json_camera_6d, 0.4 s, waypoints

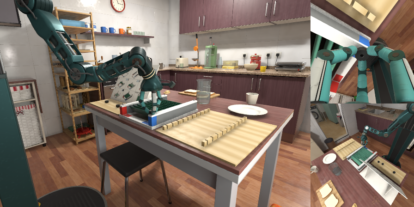R -15 31 783, 1 96 26, -71 19 -67, 22, tips 0 -20 152, 16 9 152, -16 9 152. Base. Camera 322, -2 -96 -26
{"arm": {"position": [-0.015, 0.031, 0.783], "rotation": [0.702, 0.178, -0.690, -0.713, 0.193, -0.675], "gripper": 0.022, "thumb": [0.000, -0.020, 0.152], "index": [0.016, 0.009, 0.152], "middle": [-0.016, 0.009, 0.152]}, "base": [0.000, 0.000, 0.000]}

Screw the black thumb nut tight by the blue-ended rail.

{"arm": {"position": [-0.015, 0.030, 0.783], "rotation": [0.259, 0.244, -0.935, -0.966, 0.087, -0.244], "gripper": 0.025, "thumb": [0.000, -0.023, 0.152], "index": [0.019, 0.011, 0.152], "middle": [-0.017, 0.009, 0.152]}, "base": [0.000, 0.000, -0.001]}
